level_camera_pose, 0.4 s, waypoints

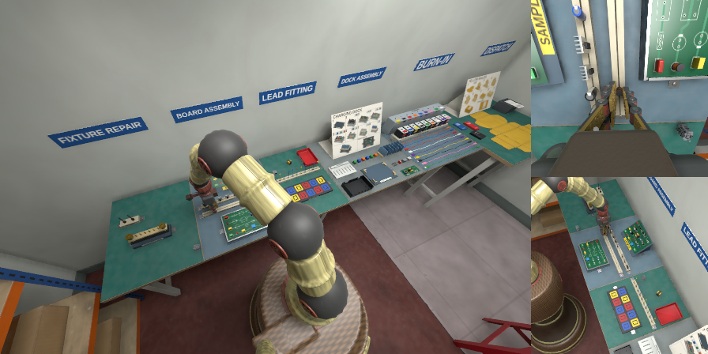R -279 901 471, 0 100 0, 38 0 -92, 12. Base. Camera 1741, 0 79 61, 100 0 0
R430725368500600500538500408012 B500500500

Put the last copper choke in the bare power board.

R435718366501600500538500408009
